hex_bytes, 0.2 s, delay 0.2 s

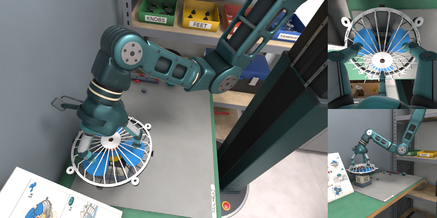R -99 418 229, 0 100 0, 61 0 79, 103, tips 0 -60 153, 52 30 152, -52 30 152. Base. Camera 578, 6 77 63, 100 -8 0

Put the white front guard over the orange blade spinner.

80080080080080080049A8007E5802800800800800800800800800800
